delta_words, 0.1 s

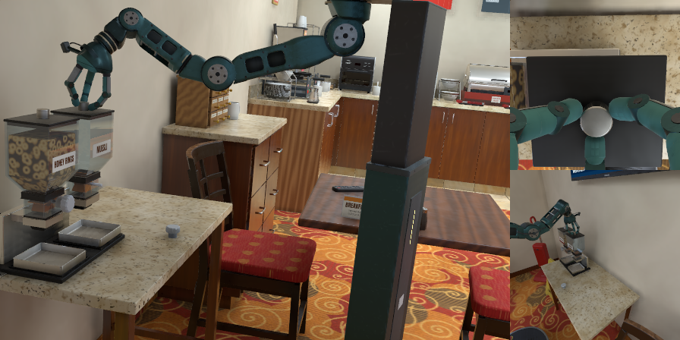R -436 195 1488, -26 97 4, 66 14 73, 28, tips 0 -22 151, 20 11 151, -19 11 151. Base. Camera 585, 2 22 97, 100 -8 0

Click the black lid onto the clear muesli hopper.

R right 0 open 1t500499500i500501500m500501500 B500500500
